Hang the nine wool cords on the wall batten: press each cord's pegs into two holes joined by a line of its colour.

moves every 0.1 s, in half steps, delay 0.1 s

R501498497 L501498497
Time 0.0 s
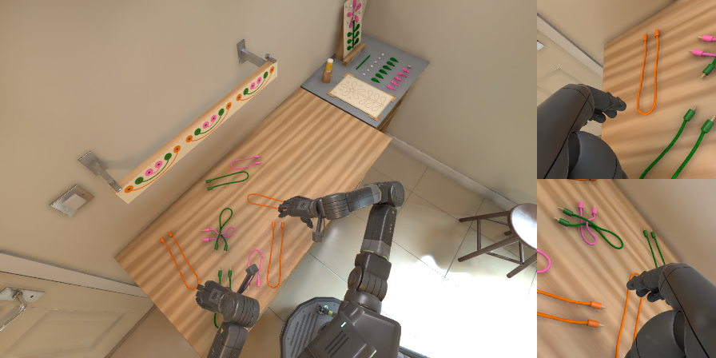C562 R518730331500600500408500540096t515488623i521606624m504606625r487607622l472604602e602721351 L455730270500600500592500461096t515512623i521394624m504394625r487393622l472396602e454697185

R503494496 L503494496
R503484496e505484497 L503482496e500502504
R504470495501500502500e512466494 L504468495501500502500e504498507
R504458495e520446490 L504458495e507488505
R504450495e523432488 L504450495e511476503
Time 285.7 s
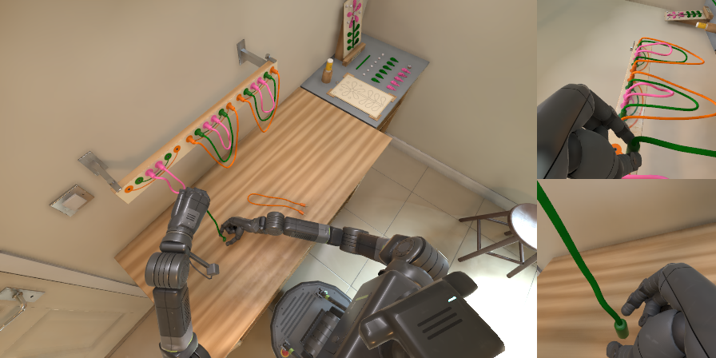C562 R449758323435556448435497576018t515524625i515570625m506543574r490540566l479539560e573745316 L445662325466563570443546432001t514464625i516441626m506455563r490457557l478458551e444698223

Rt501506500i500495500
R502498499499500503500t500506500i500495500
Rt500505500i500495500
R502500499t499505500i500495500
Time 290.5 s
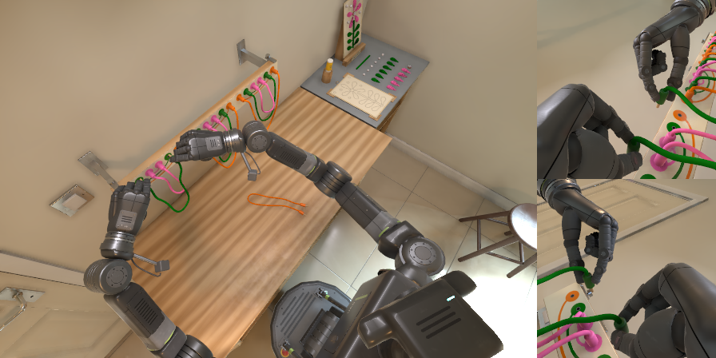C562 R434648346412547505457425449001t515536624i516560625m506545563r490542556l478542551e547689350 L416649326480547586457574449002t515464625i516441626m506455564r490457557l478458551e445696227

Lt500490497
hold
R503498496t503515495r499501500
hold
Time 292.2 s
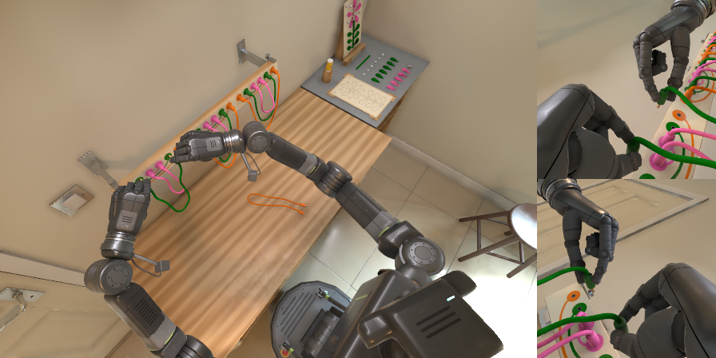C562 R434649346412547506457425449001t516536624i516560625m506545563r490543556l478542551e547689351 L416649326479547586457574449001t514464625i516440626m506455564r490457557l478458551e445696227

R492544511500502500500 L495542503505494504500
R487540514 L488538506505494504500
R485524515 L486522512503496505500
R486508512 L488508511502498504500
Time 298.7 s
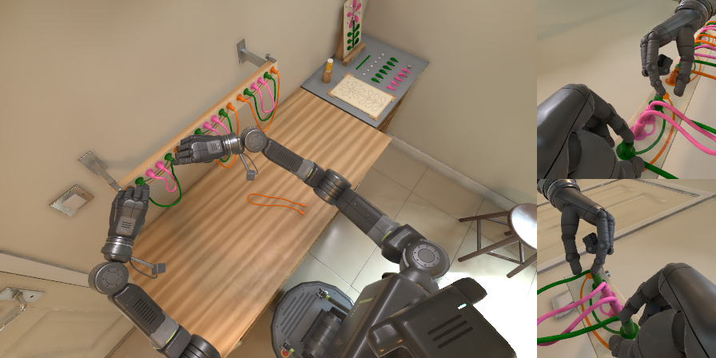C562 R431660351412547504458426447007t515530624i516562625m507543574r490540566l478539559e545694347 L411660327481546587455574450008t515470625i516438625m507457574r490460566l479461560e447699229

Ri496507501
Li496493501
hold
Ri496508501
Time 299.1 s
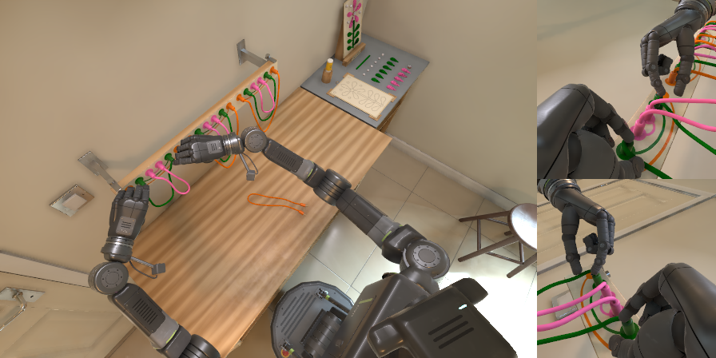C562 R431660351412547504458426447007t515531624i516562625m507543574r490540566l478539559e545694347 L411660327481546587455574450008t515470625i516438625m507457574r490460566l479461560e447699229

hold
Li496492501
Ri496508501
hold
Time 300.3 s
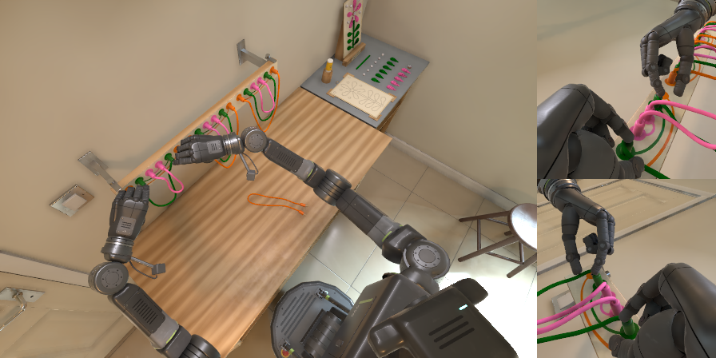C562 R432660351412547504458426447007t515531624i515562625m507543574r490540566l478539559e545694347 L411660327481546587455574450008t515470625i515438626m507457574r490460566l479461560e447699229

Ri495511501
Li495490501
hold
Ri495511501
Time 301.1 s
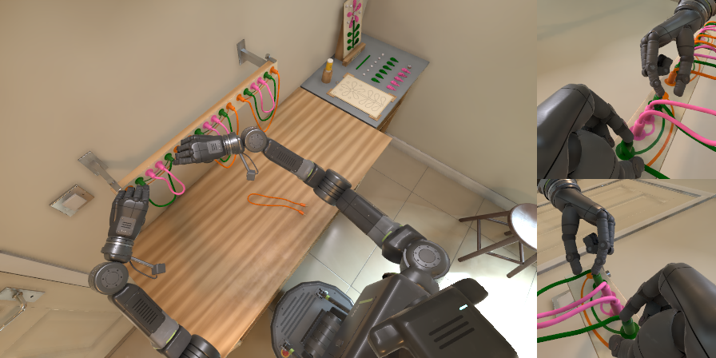C562 R432661351412547504458426447007t515531624i515563625m507543574r490540566l478539559e545694347 L411660327481546587455574450008t515470625i515437625m507457574r490460566l479461560e447699229

Ri495511502
hold
hold
Ri495512501
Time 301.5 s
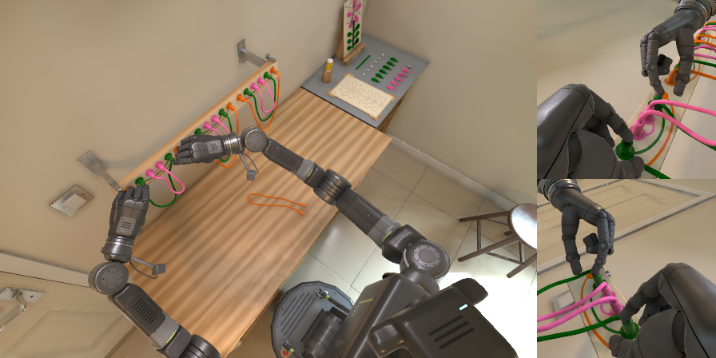C562 R432660351412547504458426447007t515531624i515563625m507543574r490540566l478539559e545694347 L411660327481546587455574450008t515470625i515437625m507457574r490460566l479461560e447699229

Rt500499500i495513501 Lt500502500i495487501
R491502514t500494500i495518500 L488506511t500506500i495482501
R501498502i495519500 L501498502i495481501
R520494492t500496500i495519500 L511494490i495482500
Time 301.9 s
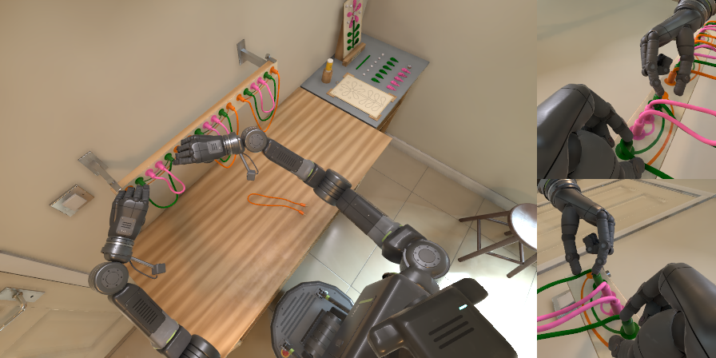C562 R432661351412547504458426447009t515529624i515564625m507543574r490540566l478539559e545694348 L411660327481547586455574450011t515472625i515435625m507457574r490460566l479461560e447699229

R545490483i495518501 L517490476i496483500
R575494475 L527486457498494492500
R600510471i500494500e593530531 L539486441496490479500i497492500
R611532476503498501500i502487499 L545498431493486470500i501509500
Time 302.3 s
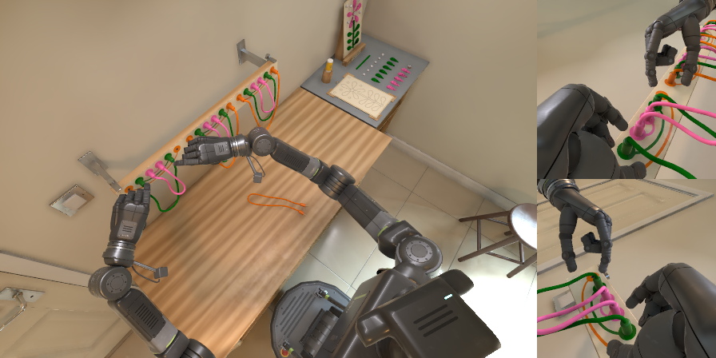C562 R439660350412548506457426448023t515525624i512584626m507543574r490540566l478539559e554698352 L412660323480548585459575448024t515476625i513418626m507457574r490460566l479461560e446703223

R604552489504496503500i502487499 L541508436491484466500i502513500
R591570502505494502500i502492499 L532526445491484464500i502512500
R582580511505492502500 L527540452490484463500
R579584513507490501500i500498500 L523550457490486463500
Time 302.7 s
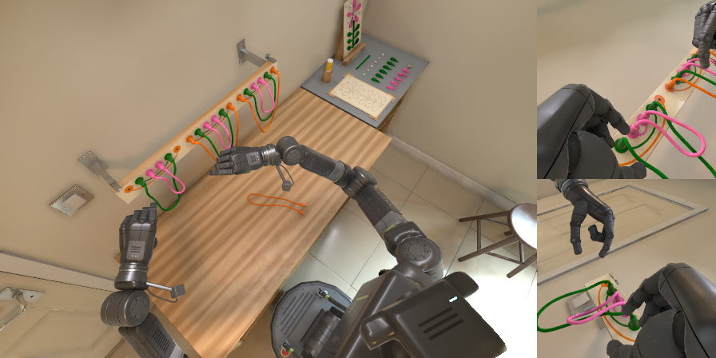C562 R460670347411546505459427446017t515525624i515570625m507543574r490540566l478539559e575707355 L421662310483557581482579441019t515476625i514428626m507457574r490460566l479461560e446710211

R577586514508488503500 L522552459491484464500
R577584514510488502500 L521554462491484464500
R577586514513486502500 L520556465491484464500
R576586517514486502500 L518560466491484464500
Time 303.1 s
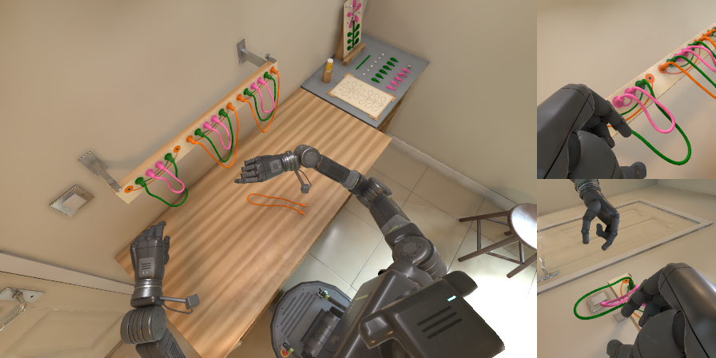C562 R475687350411545501464429439016t515525624i515569625m507543574r490540566l478539559e591719350 L426673302489565575508576435018t515476625i515430626m507457574r490460566l479461560e449718201

R573588519515484499500 L517560468491484464500
R574590520519484497500e552518475 L516562469490484463500
R573588519521484496500e551508480 L516562469491484464500
R575588518523484492500 L516562469491484464500
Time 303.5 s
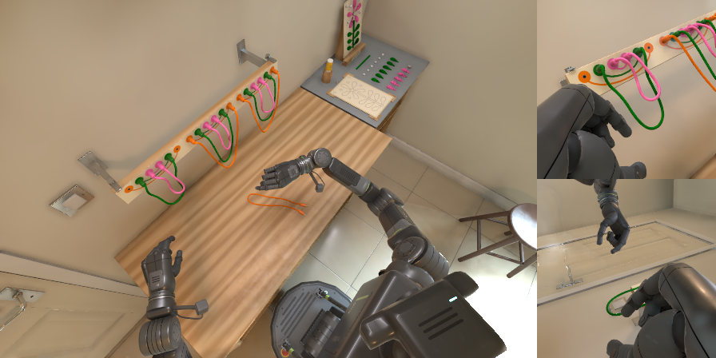C562 R490704353411545497470437429016t515525624i515569625m507543574r490540566l478539559e602726343 L429686295499571570534566433018t515476625i515430626m507457574r490460566l479461560e455725195

R572586517523486488500 L516562469491484464500
R572586517526490484500 L514564470490484463500
R571586515527492483500 L514564470491484464500
R569586516529496483500e558482490 L514564470491484464500
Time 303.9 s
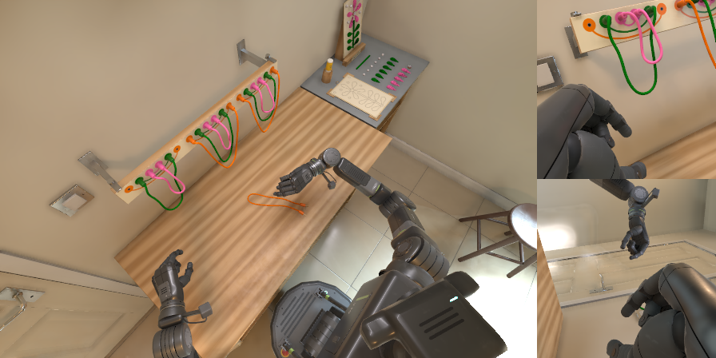C562 R505723357414551497474451417016t515525624i515569625m507543574r490540566l478539559e612726340 L433699289509574566557551435018t515476625i515430626m507457574r490460566l479461560e461731189

R569586516533498481500 L514564470489484465500
R570584513535502480500 L514564470491484464500
R569584511535504480500 L514562470491484464500
R562578511531504482500 L512560471491484464500
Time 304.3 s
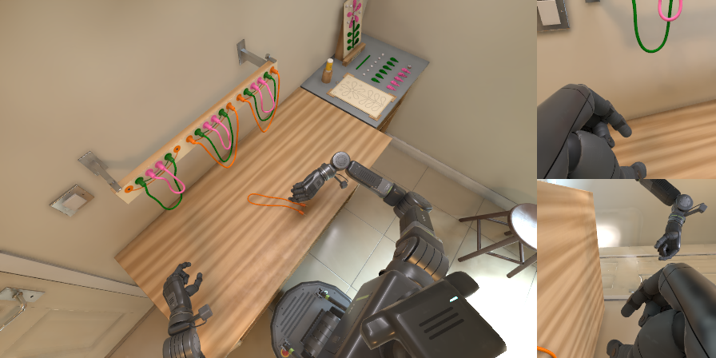C562 R517738361420559506471471409016t515525624i515569625m507543574r490540566l478539559e624722337 L436710284519575563572533439018t515476625i515430626m507457574r490460566l479461560e468737185

R552566509527504486500 L509550478491484464500
R539550509518504491500 L504540482491486469500
R528536506 L502528487492490475500
R515518503 L501516493494494485500
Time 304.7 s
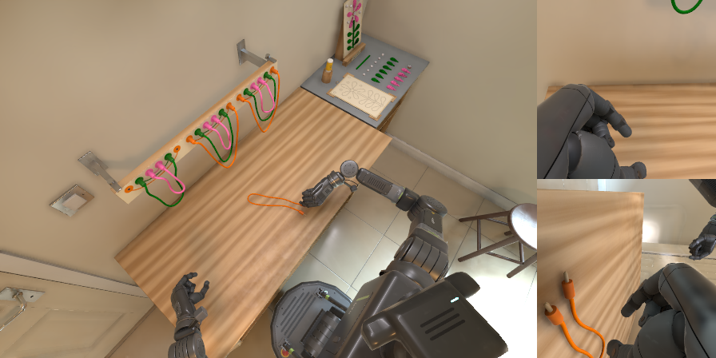C562 R531755364427565522466495406016t515525624i515569625m507543574r490540566l478539559e633720333 L439722279532572562585507448018t515476625i515430626m507457574r490460566l479461560e474740182

hold
hold
L500498500500500500500
hold
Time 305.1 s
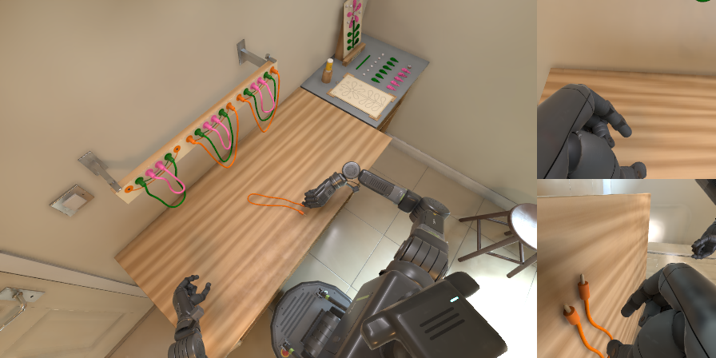C562 R533757364428565523466495406016t515525624i515569625m507543574r490540566l478539559e634720331 L439725278535571561587500450018t515476625i515430626m507457574r490460566l479461560e474740182

hold
hold
R498500501 L497500499
R496500502 L496500500
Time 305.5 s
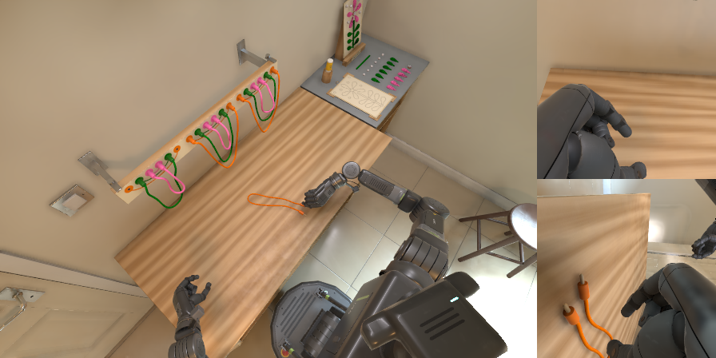C562 R533757364428565523466495406016t515525624i515569625m507543574r490540566l478539559e634720332 L440725278535571561587500450018t515476625i515430626m507457574r490460566l479461560e474740182

R494500501e498494505
Re498494505
L497500499
hold
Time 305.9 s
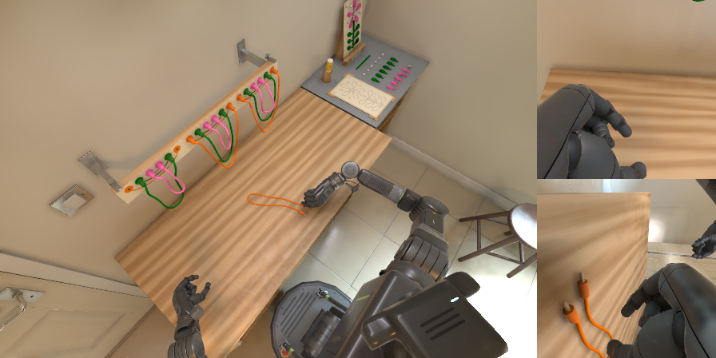C562 R532757365428565523466495406016t515525624i515569625m507543574r490540566l478539559e633720332 L439724278535571561587500450018t515476625i515430626m507457574r490460566l479461560e474740182

hold
R501524497
R503548494500498500500
R503556492
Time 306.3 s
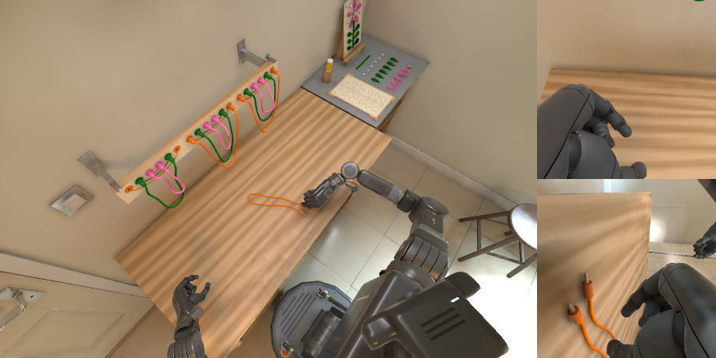C562 R532760364428565523466495406016t515525624i515569625m507543574r490540566l478539559e633720332 L439725278535571561587500450018t515476625i515430626m507457574r490460566l479461560e474740182

R500546496
R499536498
R500528500499498498500
R500522500
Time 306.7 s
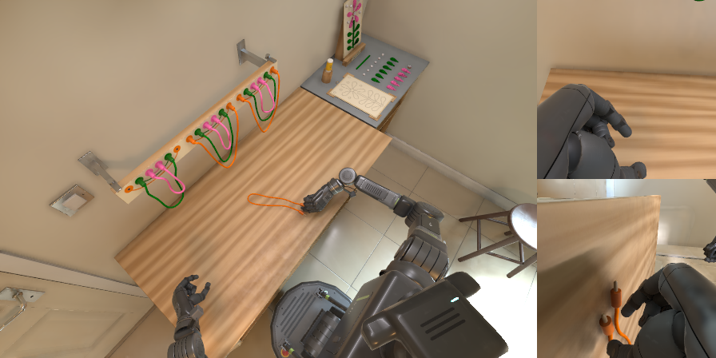C562 R533770364427565522467495406016t515525624i515569625m507543574r490540566l478539559e631725329 L439725278535571561587500450018t515476625i515430626m507457574r490460566l479461560e474740182

R498516501
hold
R499502498
hold
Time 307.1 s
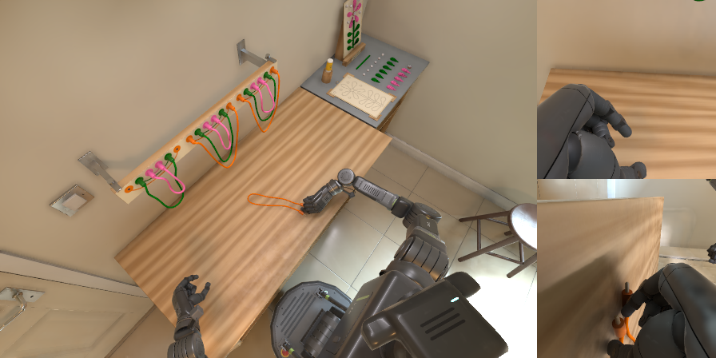C562 R533773364428566521468495406016t514525624i515569625m507543574r490540566l478539559e629726329 L439725278535571561587500450018t515476625i515430626m507457574r490460566l479461560e474740182

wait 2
R499502498t501505500i500495500
R500506500
Ri500495500
Rt503505500i501495500
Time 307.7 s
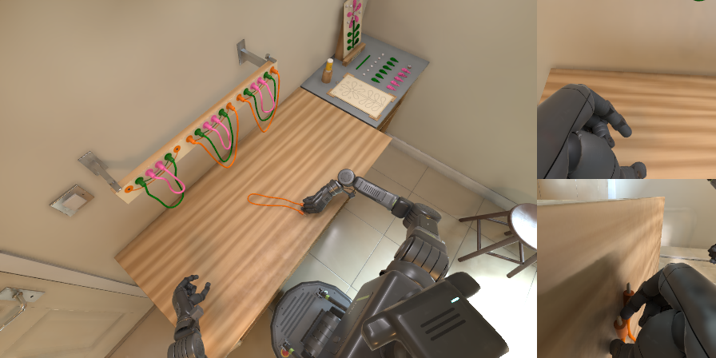C562 R533773364428566522468495406011t512528624i515565625m507543574r490540566l478539559e629726329 L439725278535571561587500450018t515476625i515430626m507457574r490460566l479461560e474740182

Rt503505500i501495500
Rt503505500i501494500
Rt503505500i501493500
Rt502505500i501492499
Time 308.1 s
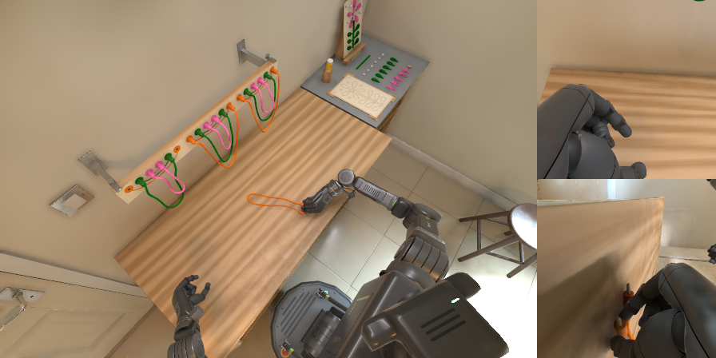C562 R533773363428566521468495405006t513531624i515562626m507543574r490540566l478539559e629726329 L439725278535571561587500450018t515476625i515430626m507457574r490460566l479461560e474740182

Rt502505500i501491499
R498500501t502506500i501491499
R497478499t502505499i501492498
R492450497t503512496i503486495m500500498r500500497l501500498
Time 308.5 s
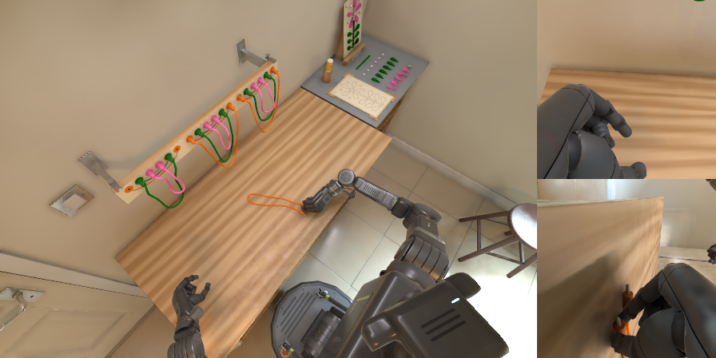C562 R533773363428566521468495405002t513534625i515559627m507543574r490540566l478539559e629726329 L439725278535571561587500450018t515476625i515430626m507457574r490460566l479461560e474740182

R477420485498502501500t502517494i503483493m500500497e515472517
R463408472495504503500t501512496i501490496m500500497r500500497l501500497e510474520
R450406460491504505500t501509497i501492497m500500497r500500497e503480519
R444408457491504505500m500500497l500500498
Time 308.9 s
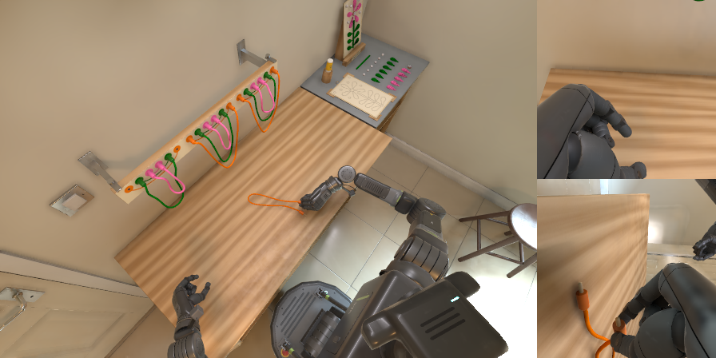C562 R528757360428566521466492406001t514534625i516558626m507543571r490540563l479539557e632722331 L439725278535571561587500450018t515476625i515430626m507457574r490460566l479461560e474740182

R443412455491504505500t501510497i502490497m500500497r500500497l500500498
R440412454489506506500t501509497i501491497m500500497r500500497l500501498
R440414454489506506500m500500497l501501498 L501504502
R440414454489504506500t501510497i501490497m500500497r500501497l500501498 L503510505
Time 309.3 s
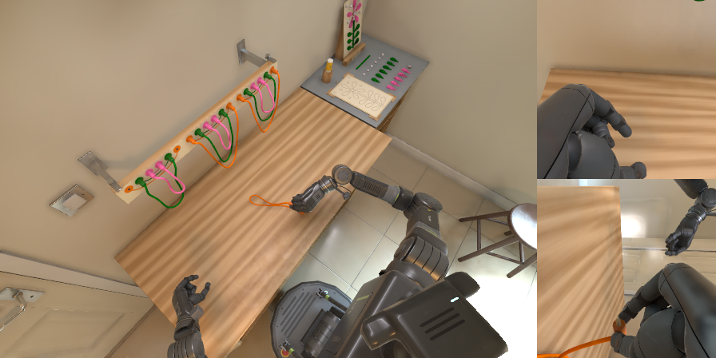C562 R516740350426565519463485408002t514534624i516558626m507543567r490540560l479540554e629720336 L439725278535571561587500450018t515476625i515430626m507457574r490460566l479461560e474740182

R440414454489504506500t501509497i501491497l500501498 L506516511
R440416454489506506500m500501498 L507518514
R440416454491506505500r500501499 L507520514
R440414454491506505500 L506522512
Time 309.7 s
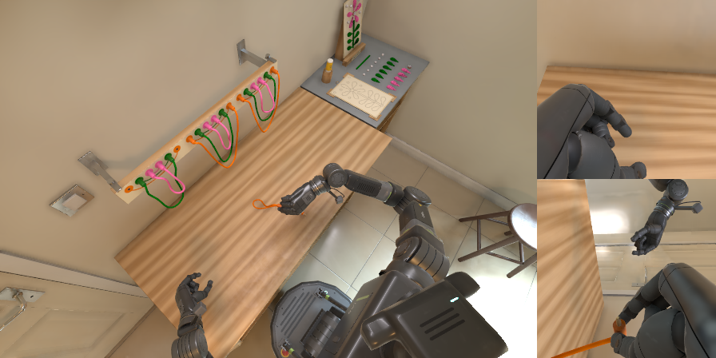C562 R504723341425564517460478411002t514534624i516558626m507544564r490541557l478541552e621719342 L440728280535571561587500450018t515476625i515430626m507457574r490460566l479461560e476741183

R443412455489506506500r500502499 L506522512
R448416457489504506500 L507520514
R467444472 L505512509
R487476489
